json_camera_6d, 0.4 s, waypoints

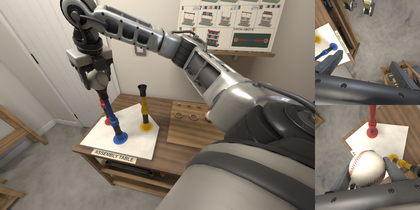R -225 -89 398, -24 61 76, 60 -52 61, 72. L -302 25 -7, 0 76 64, -73 44 -52, 110. Base. Head -43 40. Camera 585, 0 -77 -64
{"right": {"position": [-0.225, -0.089, 0.398], "rotation": [-0.761, -0.603, 0.240, 0.601, -0.516, 0.610], "gripper": 0.072}, "left": {"position": [-0.302, 0.025, -0.007], "rotation": [0.684, 0.470, -0.559, -0.730, 0.441, -0.522], "gripper": 0.110}, "base": [0.000, 0.000, 0.000], "head": [-0.751, 0.699]}

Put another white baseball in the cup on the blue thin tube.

{"right": {"position": [-0.225, -0.088, 0.398], "rotation": [-0.761, -0.603, 0.239, 0.601, -0.517, 0.610], "gripper": 0.099}, "left": {"position": [-0.302, 0.025, -0.007], "rotation": [0.684, 0.470, -0.559, -0.730, 0.441, -0.522], "gripper": 0.110}, "base": [0.000, 0.000, 0.000], "head": [-0.749, 0.699]}
